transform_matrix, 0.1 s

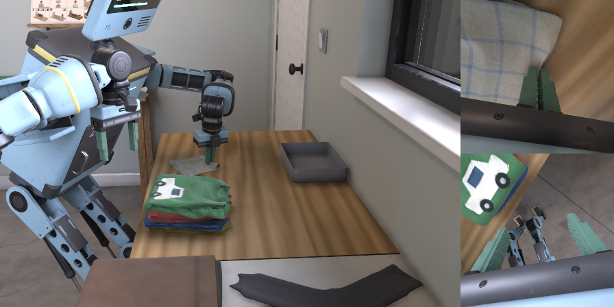R 341 -299 221, -1 -1 -100, -34 -94 1, 79. L 385 182 16, -13 12 -98, 69 73 0, 4. Base. Camera 920 -1174 602, -30 88 -36, 95 32 0
right matrix: 0.941 -0.339 -0.006 0.341 -0.339 -0.941 -0.006 -0.299 -0.004 0.008 -1.000 0.221; gripper: 0.079
left matrix: -0.716 0.685 -0.134 0.385 0.674 0.728 0.123 0.182 0.182 -0.002 -0.983 0.016; gripper: 0.004
base: 0.000 0.000 0.000

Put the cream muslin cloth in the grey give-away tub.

left matrix: -0.716 0.685 -0.135 0.385 0.674 0.729 0.123 0.181 0.182 -0.003 -0.983 0.021; gripper: 0.005
